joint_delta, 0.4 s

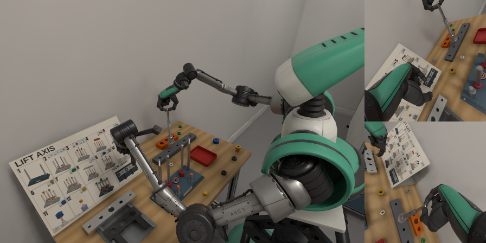R joints 83 26 -51 86 56 -86 21, 620 -70 1029, 0 -1 -100, 90 43 0, 0, tips 17 36 106, 19 55 108, 6 45 63, -10 43 56, -22 41 51. L joints 60 33 -21 87 62 -90 -21, 605 218 962, 0 0 -100, -71 70 0, 19, tips 15 -23 124, 15 -70 125, 6 -43 74, -10 -40 66, -22 -39 60. Torso joints 212. Base. Camera 160 678 1498, 39 -77 -51, -89 -46 1

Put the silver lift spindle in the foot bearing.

R509478494508491484526501t502513492i502487491m500500500r500501500l500500500 L499501501502501500501499t500500500i500500500m500500500r500500500l500500500 B500500500
